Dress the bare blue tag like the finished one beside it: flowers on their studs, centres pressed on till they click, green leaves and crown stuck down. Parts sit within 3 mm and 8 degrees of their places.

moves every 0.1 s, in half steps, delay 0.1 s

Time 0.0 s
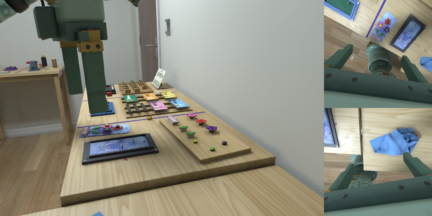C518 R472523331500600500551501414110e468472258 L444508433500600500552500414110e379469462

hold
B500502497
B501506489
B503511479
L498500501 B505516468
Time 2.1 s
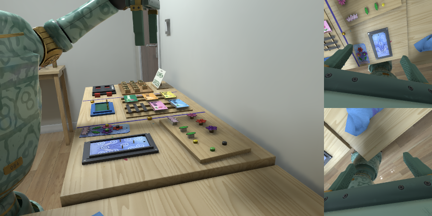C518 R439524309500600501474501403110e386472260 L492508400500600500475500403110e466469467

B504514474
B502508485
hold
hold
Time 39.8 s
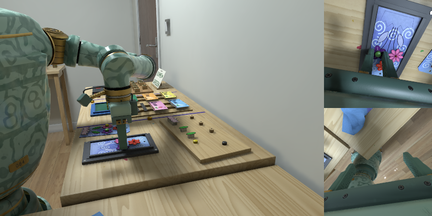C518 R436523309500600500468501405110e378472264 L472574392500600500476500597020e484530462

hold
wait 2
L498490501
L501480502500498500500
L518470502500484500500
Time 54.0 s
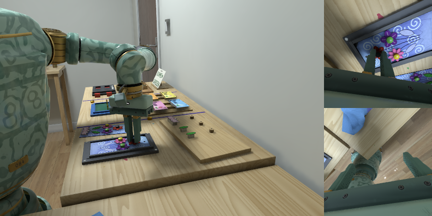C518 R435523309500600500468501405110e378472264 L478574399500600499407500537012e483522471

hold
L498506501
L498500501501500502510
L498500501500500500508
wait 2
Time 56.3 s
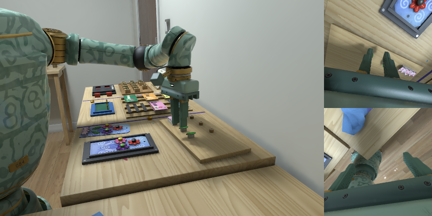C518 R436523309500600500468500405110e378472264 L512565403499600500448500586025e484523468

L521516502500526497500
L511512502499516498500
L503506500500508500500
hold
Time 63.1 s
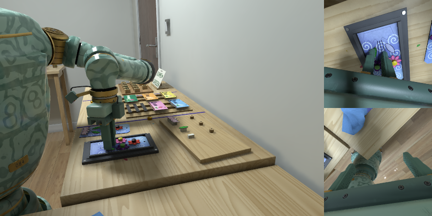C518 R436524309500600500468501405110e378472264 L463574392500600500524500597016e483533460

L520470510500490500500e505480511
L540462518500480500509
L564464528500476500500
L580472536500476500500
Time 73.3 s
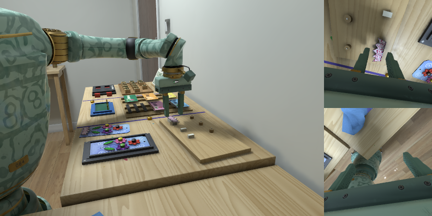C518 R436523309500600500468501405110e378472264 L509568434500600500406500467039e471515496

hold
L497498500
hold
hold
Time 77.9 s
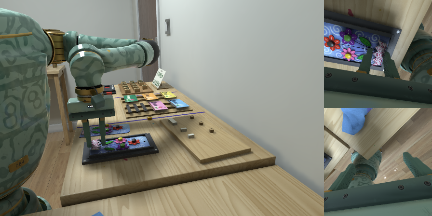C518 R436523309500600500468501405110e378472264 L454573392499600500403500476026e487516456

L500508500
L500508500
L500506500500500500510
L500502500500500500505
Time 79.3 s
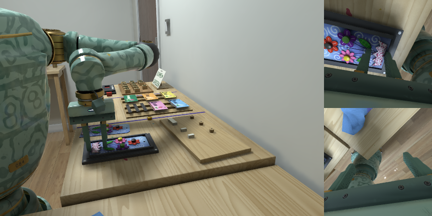C518 R436523309500600500468501405110e378472264 L454575392500600500403500476031e487518457

L501490502
L510490503
L518494504
L518498504
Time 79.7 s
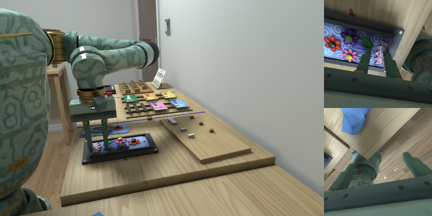C518 R436523309500600500468501405110e378472264 L455574393500600500403500475031e487517457

L512502503
L507504503
L501506502
hold
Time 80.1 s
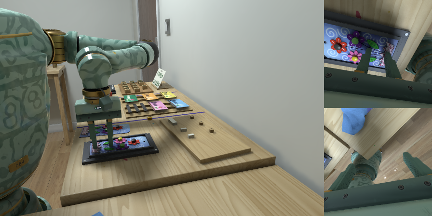C518 R436523309500600500468501405110e378472264 L458574394500600500403500476031e487517460

hold
L498496501
L498486501500500500540
L500466500500500500540
L500450500500500500540
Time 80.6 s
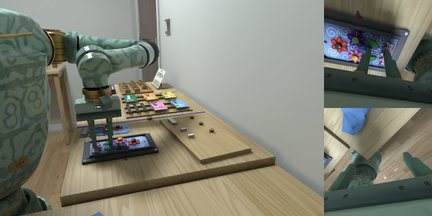C518 R436524309500600500468501405110e378472264 L458573394499600500403499476040e487516460

L498436501e500452497
L498426501e499446498
L498424501e497440500
L500432500502500499500e497444500
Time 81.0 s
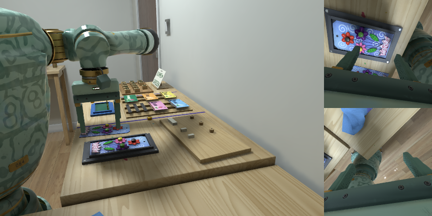C518 R436523309500600500468500405110e378472264 L458560394499600500403499475080e487506460

L500446500
L500460500
L500478500
hold
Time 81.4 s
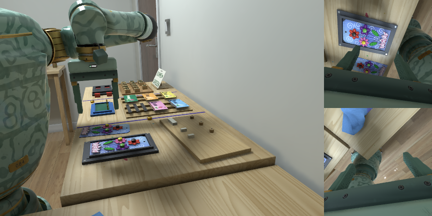C518 R436523309500600500468501405110e378472264 L458547394500600500403500475080e486496460

hold
hold
hold
hold
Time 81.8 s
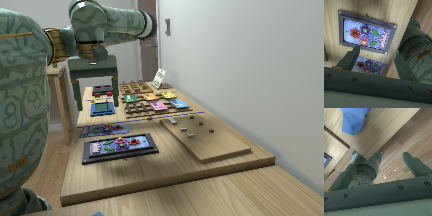C518 R436523309500600500468501405110e378472264 L458547394500600501403500475080e486495460

hold
hold
hold
hold
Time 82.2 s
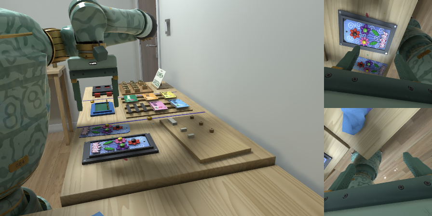C518 R436523309500600500468501405110e378472264 L458547394500600501403500475080e486495460

done
